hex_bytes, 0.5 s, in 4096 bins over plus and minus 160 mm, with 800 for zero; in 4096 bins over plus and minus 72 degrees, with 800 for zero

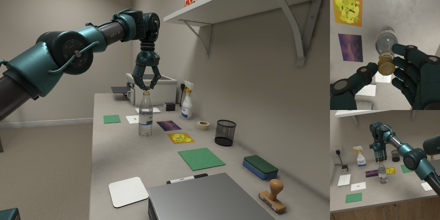R -70 129 782, 2 100 2, -89 3 -46, 25, tips 0 -21 144, 35 19 146, 12 21 146, -12 22 146, -35 20 146. Camera 368, 2 29 96, 100 -6 0

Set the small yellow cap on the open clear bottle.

80080180E800800800EB7800800800800800800800800800800800800800800800
